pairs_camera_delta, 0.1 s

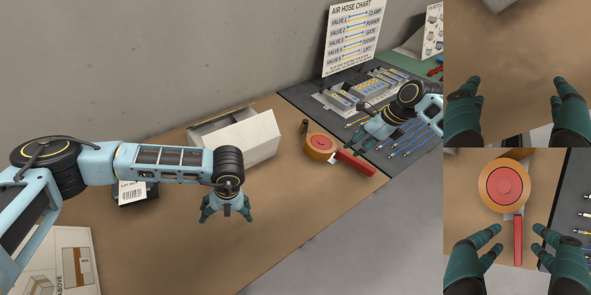R 450 -10 666, -14 53 84, 74 -51 44, 48, tips 19 -32 131, 19 32 131, -19 32 131, -19 -32 131. L 11 185 565, 0 66 75, 100 -2 2, 112, tips 18 66 131, 19 -66 131, -19 -66 131, -19 67 131. Base. Head 0 49. Camera 598, 0 -66 -75

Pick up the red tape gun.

R: position x=+0 y=+3 z=+4 thumb thumb_x=+0 thumb_y=+0 thumb_z=+0 index index_x=+0 index_y=+0 index_z=+0 middle middle_x=+0 middle_y=+0 middle_z=+0 ring ring_x=+0 ring_y=+0 ring_z=+0 | L: position x=+0 y=+4 z=+4 thumb thumb_x=+0 thumb_y=+0 thumb_z=+0 index index_x=+0 index_y=+0 index_z=+0 middle middle_x=+0 middle_y=+0 middle_z=+0 ring ring_x=+0 ring_y=+0 ring_z=+0 | base forward=+0 left=+0 turn_left=+0.0 | head pan=-0.1 tilt=+0.0
